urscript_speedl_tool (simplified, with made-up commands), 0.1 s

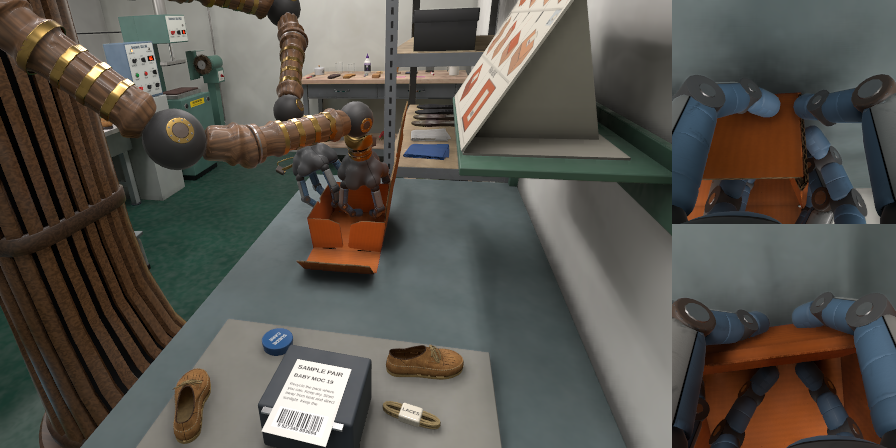R 72 472 1081, 12 93 34, 45 25 -86, 45, tips 0 -32 177, 33 -9 176, -2 32 172, -32 11 170. L -22 467 1101, 40 91 -12, -41 29 86, 28, tips 0 26 172, 24 5 171, 7 -22 171, -30 8 174. Base. Camera 500, -2 44 90, 100 4 0

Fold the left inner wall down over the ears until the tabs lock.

right: speedl(in_tool([-0.002, 0.006, 0.003, 0.00, 0.01, -0.03]), a=5)
right: rq_move(216)
right: set_thumb([0.000, 0.000, 0.000])
right: set_index([0.000, 0.000, 0.000])
right: set_middle([0.000, 0.000, 0.000])
right: set_ring([0.000, 0.000, 0.000])
left: speedl(in_tool([0.000, 0.000, 0.000, 0.00, 0.00, 0.00]), a=5)
left: rq_move(239)
left: set_thumb([0.000, 0.000, 0.000])
left: set_index([0.000, 0.000, 0.000])
left: set_middle([0.000, 0.000, 0.000])
left: set_ring([0.000, 0.000, 0.000])
set_base([0.001, 0.001, 0.01])
